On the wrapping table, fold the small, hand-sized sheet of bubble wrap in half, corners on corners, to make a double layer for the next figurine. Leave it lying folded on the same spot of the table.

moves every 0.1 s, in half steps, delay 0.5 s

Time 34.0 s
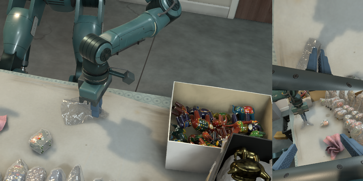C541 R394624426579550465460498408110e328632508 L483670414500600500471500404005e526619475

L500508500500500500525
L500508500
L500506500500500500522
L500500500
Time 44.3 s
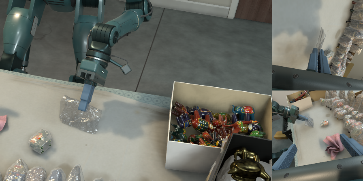C541 R394624426579550465460498408110e328632508 L474665411479568430480427435004e509643519

L511520535500512500500
L510514525500510500500
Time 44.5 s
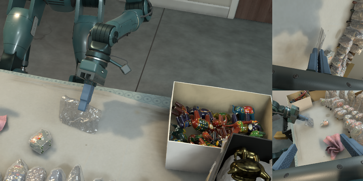C541 R394625426579550465460498408110e328632508 L474665411479569430480427434004e509643518

L508510517
L505506511
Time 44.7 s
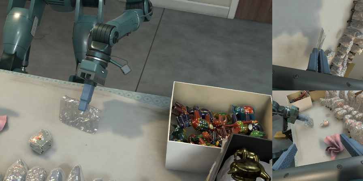C541 R394625426579550465460498408110e328632508 L474666412478569431480427434004e510643519

L501502506
hold
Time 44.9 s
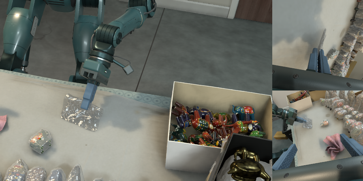C541 R394625426579550465460498408110e328632508 L475668416475568431477427436004e512642523

hold
hold
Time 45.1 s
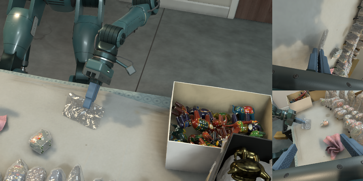C541 R394625426579550465460498408110e328632508 L476669418473568432475427436004e516640526

L498496498500500500510
L498494498500500500517
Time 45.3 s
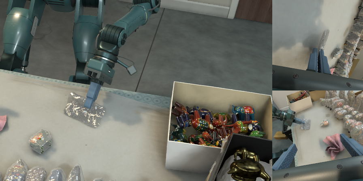C541 R394625426579550465460498408110e328632508 L477670419473568432475427437004e516640527

L500492500
L502494502500500500507
L505494509
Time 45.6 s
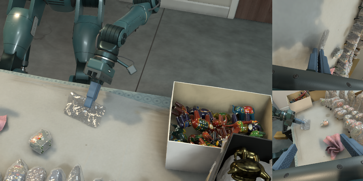C541 R394625426579550465460498408110e328632508 L477670420473568432475427437004e516640528

L507494515500500500503
L510492521
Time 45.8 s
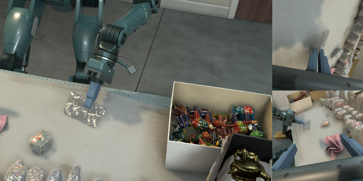C541 R394625426579550465460498408110e328632508 L477670420473568432475427437009e516640527

L512488525500500500508
L510478523502500500500e519488516
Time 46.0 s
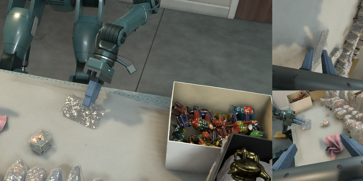C541 R394625426579550465460498408110e328632508 L476669419473568432475427437021e516640527

L506470519502502496504e520488506
L503474508499512488500e529486491
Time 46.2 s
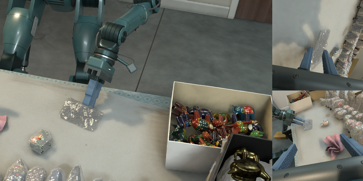C541 R394625426579550465460498408110e328632508 L477668420473568432475427437025e517639528

L498482500492528477507
L493486491486548462500
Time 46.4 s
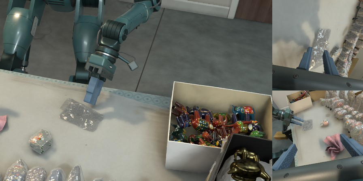C541 R394625426579550465460498408110e328632508 L478668422473568432475427437028e517639530

L491484487481562450508
L491486487478570441500
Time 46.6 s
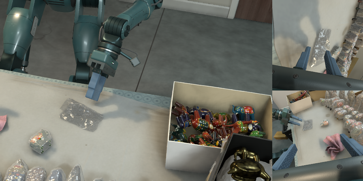C541 R394625426579550465460498408110e328632508 L479665425473568432475427436036e519637532

L491490487478574440508
L491496487478574440500e557440429
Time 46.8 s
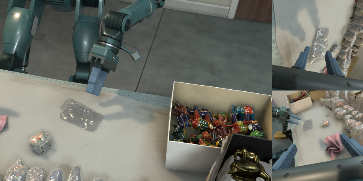C541 R394624426579550465460498408110e328632508 L479663426473569433473428437040e522636532

L491502487478574441507e545444432
L493506487479570446500
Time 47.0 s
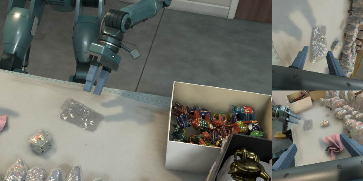C541 R394625426579550465460498408110e328632508 L478661425472570434452430447047e528633528

L493508489481564450503
L495508491484550460500
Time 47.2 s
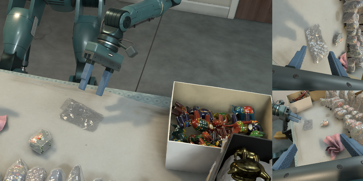C541 R394625426579550465460498408110e328632508 L477659424470571436427440467055e535628521

L497506494489534473500
L498504496495518487500
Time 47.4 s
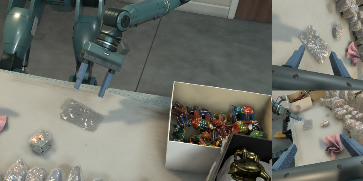C541 R394624426579550465460498408110e328632508 L476658422470573439410457494063e541622513

L498502500
L500500500500500500500
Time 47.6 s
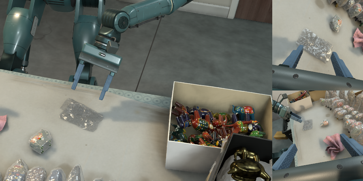C541 R394625426579550465460498408110e328632509 L476659421469575441405477520070e545617507

hold
L498500500
